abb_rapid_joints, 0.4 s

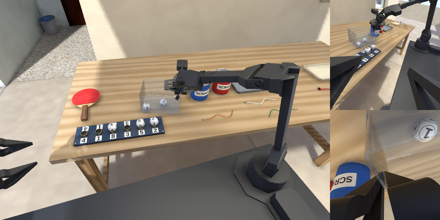R joints 32 17 100 -39 48 75, 519 -297 110, 53 -22 -82, 36 93 -1, 2. L joints 21 -51 152 78 49 85, 216 250 262, 31 -91 -28, -95 -30 -8, 66. Camera -129 -23 689, 67 -20 -71, -29 -96 0
T_ROB_R: MoveAbsJ [31.9,16.8,99.5,-38.7,48.4,75.3], vmax, fine, tool0;
T_ROB_R: g_MoveTo 2.5;
T_ROB_L: MoveAbsJ [20.6,-50.8,151.7,77.9,49.3,84.9], vmax, fine, tool0;
T_ROB_L: g_MoveTo 66.0;

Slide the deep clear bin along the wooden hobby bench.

T_ROB_R: MoveAbsJ [31.7,14.5,103.2,-39.9,49.2,79.1], vmax, fine, tool0;
T_ROB_R: g_MoveTo 0.0;
